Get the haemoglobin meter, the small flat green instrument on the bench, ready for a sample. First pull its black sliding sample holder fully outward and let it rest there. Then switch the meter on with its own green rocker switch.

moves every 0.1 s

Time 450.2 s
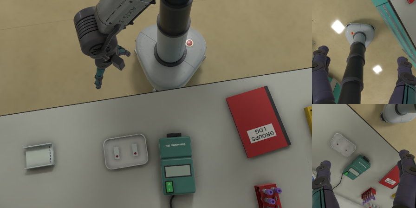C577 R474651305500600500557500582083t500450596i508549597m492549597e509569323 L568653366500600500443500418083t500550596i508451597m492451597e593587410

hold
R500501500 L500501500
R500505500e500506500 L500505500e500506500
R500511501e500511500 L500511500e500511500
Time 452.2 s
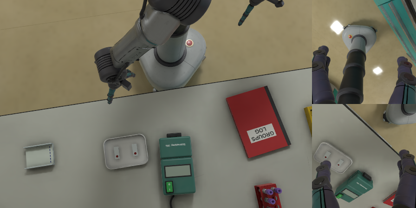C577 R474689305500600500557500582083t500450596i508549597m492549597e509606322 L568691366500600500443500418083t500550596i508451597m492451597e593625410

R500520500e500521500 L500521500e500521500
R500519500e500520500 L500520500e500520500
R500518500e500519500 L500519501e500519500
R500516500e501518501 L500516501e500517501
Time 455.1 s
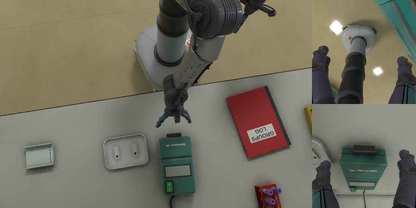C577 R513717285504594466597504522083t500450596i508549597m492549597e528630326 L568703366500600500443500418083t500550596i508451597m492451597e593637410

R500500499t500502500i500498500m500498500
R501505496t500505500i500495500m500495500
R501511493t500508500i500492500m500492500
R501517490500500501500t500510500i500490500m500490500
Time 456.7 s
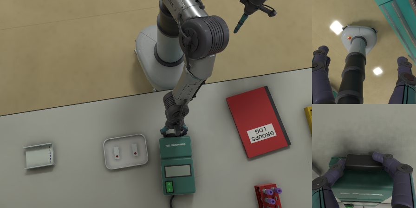C577 R514730278503594466597505522038t500472596i508515595m492526597e525643320 L567703366500600500443500418083t500550596i508451597m492451597e593637410

Ri500493499m500483497
Rt500515497
Rt500514497
R500500502t500512498i500500499m500484498
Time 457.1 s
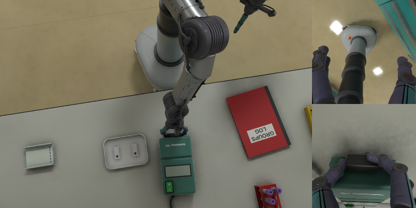C577 R514730278503594466597505522034t500473596i508509594m492526597e525643320 L567703366500600500443500418083t500550596i508451597m492451597e593637410

R500500508t500510498i500502500m500486498
R500500515501500500500t500508499i500503501m500487498
R499500520t500509499m500486498
R499500523t500513498i500499500m500484497
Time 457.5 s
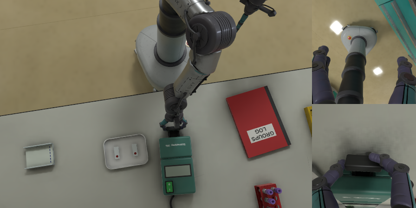C577 R513730284503594467597505522036t500472596i508512595m492526597e529643323 L568703366500600500443500418083t500550596i508451597m492451597e593637410

R498500523t500515497i500497499m500483497
R498500521
R499500515
R499499509t500513498i500501500m500484497
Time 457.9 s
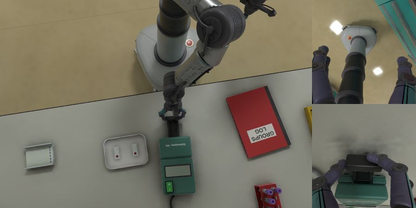C577 R513730292503594466597505522034t500472596i508509594m492526597e535644328 L568703366500600500443500418083t500550596i508451597m492451597e593637410

Rt500511499i500502501m500486498
R500500502t500509499i500503501
Rm500487498
Rm500486497
R500500500t500512498i500499500m500484497
hold
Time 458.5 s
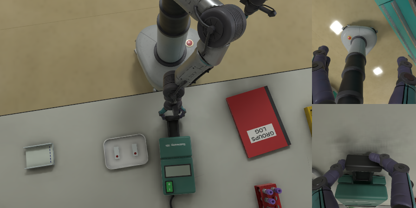C577 R512730293503594466597505522035t500472596i508511595m492526597e535644328 L568703366500600500443500418083t500550596i508451597m492451597e593637410

R500499501
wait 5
Rm500485497
R500500501499500500500t500506499m500493499
R500500502498500500500t500499500m500500501
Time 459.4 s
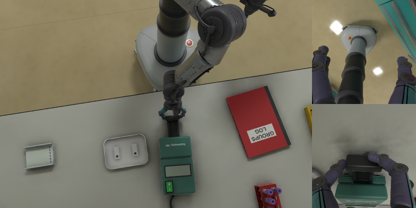C577 R513730293503594466597505522036t500472596i508510595m492527597e535644328 L568703366500600500443500418083t500550596i508451597m492451597e593637410

R500499502i500501500m500501500
R500499501499500500500
R500499501498500500500t500499500i500502500m500501500
R500498501t500499500i500503500m500501500
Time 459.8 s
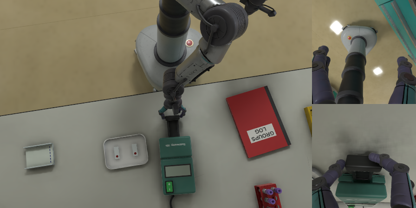C577 R513730293503593463597505522039t500470596i508512595m492528597e537645329 L568703366500600500443500418083t500550596i508451597m492451597e593637410

R500490500499500499500t500495500i500507501m500505500
R499480499499500500500t500492500i500514502m500508500
R499471497496497504500t500490500i500520502m500510500
R500466494493494507500t500494500i500519501
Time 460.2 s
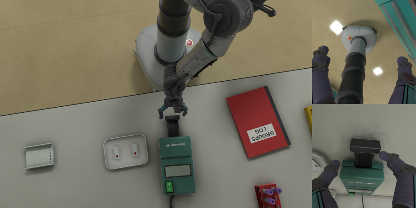C577 R512722292502592461597508524056t500463596i508524597m492535598e538639332 L567703366500600500443500418083t500550596i508451597m492451597e593637410

R500468489491492509500t500498500m500503499
R499474485490491510500t500501500m500499499
R498479483489491510500t500502500
R498483481489491511500
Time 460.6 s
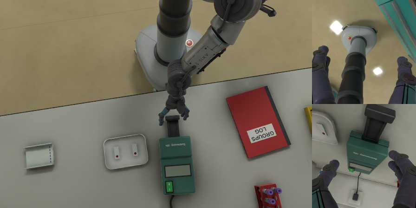C577 R512709285495584445590528534064t500462596i508536597m492537597e542636338 L568703366500600500443500418083t500550596i508451597m492451597e593637410

R498487480489491511500
R498490480489491511500
R497492479490491511500
R497493479490491510500
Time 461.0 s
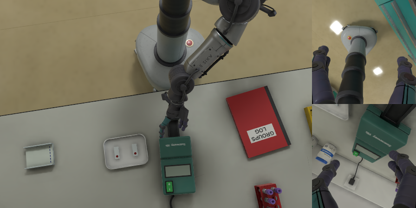C577 R511705276491573432579547540063t500462596i508536597m492537597e546643341 L568703366500600500443500418083t500550596i508451597m492451597e593637410

R497494479489491510500
R497496478489491511500
R497497478489491511500
R497498478489491510500
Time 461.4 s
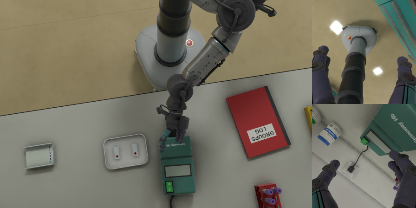C577 R510703266491559419564565540063t500462596i508537597m492537597e546655341 L568703366500600500443500418083t500550596i508451597m492451597e593637410

R497499477489491510500
R497499476489491511500
R496500475489491511500
R496501473489491511500
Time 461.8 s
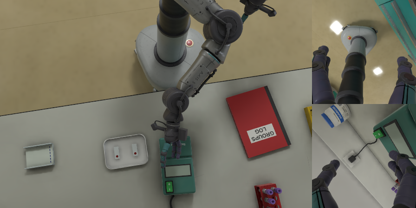C577 R509703256494545411549579537063t500462596i508537597m492537597e541669340 L568703366500600500443500418083t500550596i508451597m492451597e593637410

R496503470489491511500
R497505468490491510500
R498506473494494506500
R499504480497497502500
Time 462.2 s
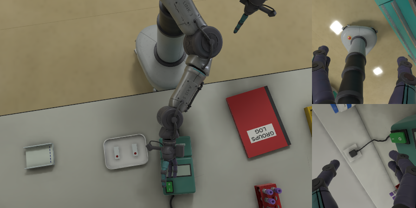C577 R509705242500532405534589530063t500462596i508537597m492537597e530679334 L567703366500600500443500418083t500550596i508451597m492451597e593637410

R500502489499499501500
hold
hold
hold
R500499495
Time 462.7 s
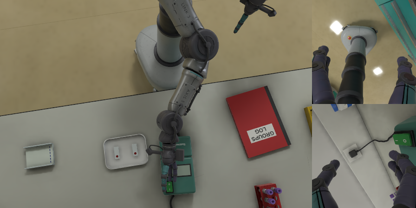C577 R509705241500531405533590530063t500462596i508537597m492537597e527680332 L568703366500600500443500418083t500550596i508451597m492451597e593637410

R500500489
R499504485
R499509485
R499511490
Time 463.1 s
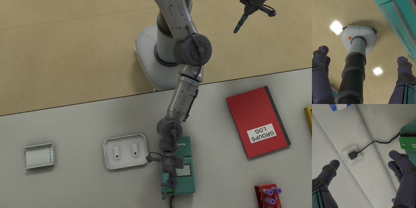C577 R509707235500531405533590530063t500462596i508537597m492537597e522679328 L568703366500600500443500418083t500550596i508451597m492451597e593637410

R500512496
R500510499
R500508500
hold
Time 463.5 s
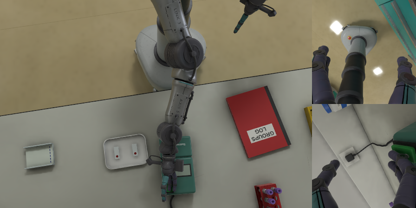C577 R509712234500531405533590529062t500462596i508534597m492537597e517681327 L568703366500600500443500418083t500550596i508451597m492451597e593637410

hold
Ri500505499
hold
Ri500506499
R499502500i500507499
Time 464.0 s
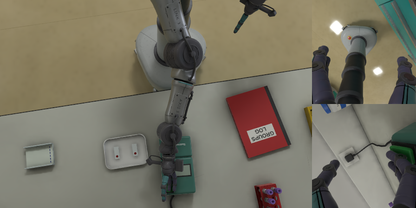C577 R509712234501531405533590530062t500462596i508533597m492537597e517681327 L568703366500600500443500418083t500550596i508451597m492451597e593637410

Ri500508499
R500503500i500509499
Ri500511499
Ri500513498
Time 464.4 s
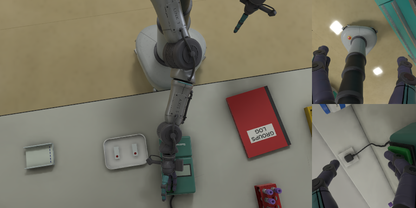C577 R509712234500531405533589530060t500462596i508531597m492537597e516682327 L568703366500600500443500418083t500550596i508451597m492451597e593637410

Ri500515498
Ri500516498
Ri500517497
Ri500518497
Ri500519496
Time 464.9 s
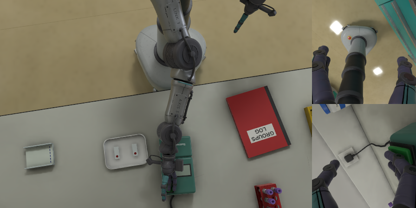C577 R509712234500531405533589530060t500462596i508531597m492537597e516682326 L568703366500600500443500418083t500550596i508451597m492451597e593637410

R499499498501500500500i500520496
R499496497504500499500i500521496
R498494497509500498500i500521495
R498494496514500497500
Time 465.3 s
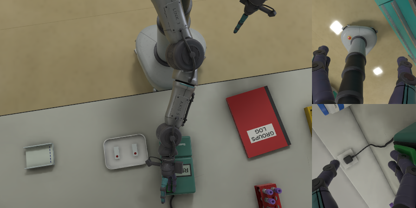C577 R508711233501538407535587536065t500462596i508540597m492537597e518676324 L567703366500600500443500418083t500550596i508451597m492451597e593637410

R500496496516500497500
R501499497515500497500i500509497
R501499497513500498500i500505498
R500500496512499498500i500502499
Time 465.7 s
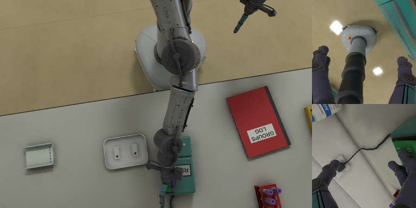C577 R508710231502557418538575553069t500462596i508548595m492537597e513663317 L568703366500600500443500418083t500550596i508451597m492451597e593637410

R499502496509499499500i500498500
R498505499505500500500i500490502
R499506501i500489503
R500505500501500500500i500491502
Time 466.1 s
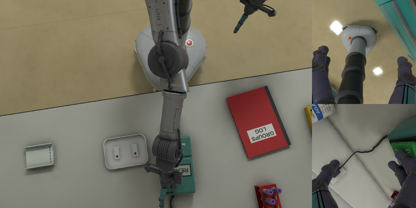C577 R508712230503564423539570560066t500462596i508542596m492537597e506665315 L568703366500600500443500418083t500550596i508451597m492451597e593637410

R499505500
R499504501e489507501
R500503501e490505501
Ri500502500e494503500
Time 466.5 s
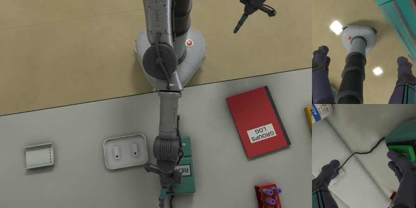C577 R508713230503564424538570560062t500462596i508534597m492537597e501668316 L568703366500600500443500418083t500550596i508451597m492451597e593637410

Ri500504500
R500501500i500505500
Ri500506500
R499498499i500507500e506499500
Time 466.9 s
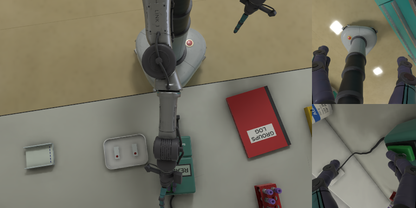C577 R508713230503564424539570561062t500462596i508533597m492537597e501668315 L568703366500600500443500418083t500550596i508451597m492451597e593637410

R499491499e523490501
R499484502500501500500i500507499
R499477508502504497500i500501499
R498472513505508494500i500498500
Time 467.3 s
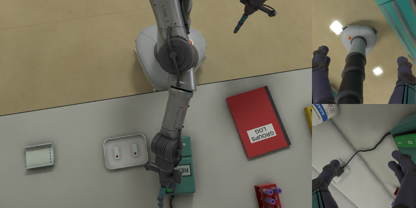C577 R507706232502566425543567560064t500462596i508539596m492537597e513661316 L568703366500600500443500418083t500550596i508451597m492451597e593637410

R497474514507511493500
R495477514507512492500
R495480515507512491500
R495482516507512492500
